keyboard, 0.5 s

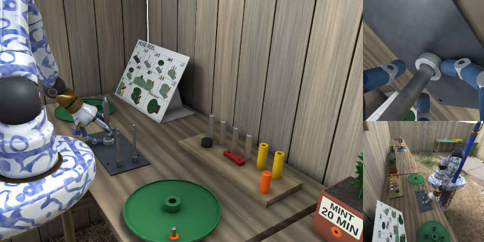R -265 573 1102, 57 79 22, -68 30 67, 50, tips 0 -33 147, 28 17 146, -29 16 147. Base. Camera 613, 1 42 91, 100 -2 0

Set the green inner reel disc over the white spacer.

> a13 r12 s5 x1
